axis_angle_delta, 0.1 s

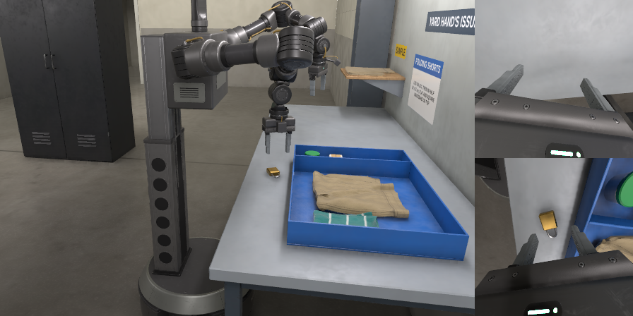R 373 -195 916, 0 0 -100, 95 32 0, 63. L 541 309 1054, 4 8 -100, -44 -89 -9, 110. Base. Camera 399 -1531 1359, -12 93 -34, 99 13 0

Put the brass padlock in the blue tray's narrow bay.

right position: -1.0 -0.3 -2.2; rotation: 0.18 -0.09 0.98 0.7
left position: 0.1 0.0 0.0; rotation: -0.95 0.30 0.13 0.1
